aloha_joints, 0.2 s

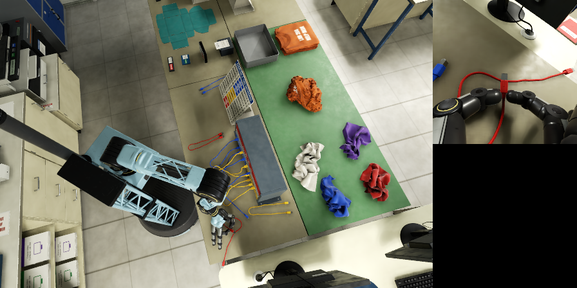R joints 82 74 -4 120 17 -57 88, 28 -615 27, -21 -68 -70, -98 14 15, 6, tips 0 -17 159, 30 126 155, 0 12 161, -30 126 155. Torso joints 740. Camera -26 -639 1659, 30 22 -93, 48 -88 -5
[1.430, 1.288, -0.074, 2.090, 0.289, -0.994, 1.543, 0.04, 0.000, -0.017, 0.159, 0.030, 0.126, 0.155, 0.000, 0.012, 0.161, -0.030, 0.126, 0.155, 0.740]

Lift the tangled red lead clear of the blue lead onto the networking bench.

[1.430, 1.288, -0.073, 2.091, 0.289, -0.996, 1.544, 0.00, 0.000, -0.007, 0.152, 0.030, 0.126, 0.155, 0.000, -0.003, 0.151, -0.030, 0.126, 0.155, 0.740]
